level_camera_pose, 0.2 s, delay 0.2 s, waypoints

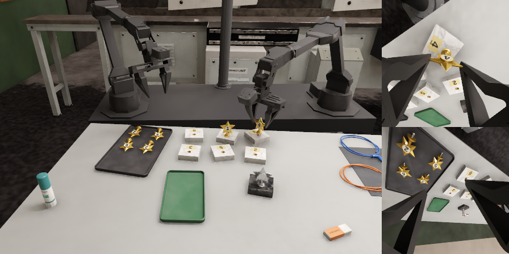R -118 364 900, 22 93 -29, 79 1 61, 64. L 234 454 842, -1 100 -1, 67 0 -74, 48. Camera 526, 0 49 87, 100 0 0
R470591475522593471579501561064 L558614460499600499567500426048

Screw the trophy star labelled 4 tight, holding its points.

R471591475523593470579501562064 L558614461499600499502499400038
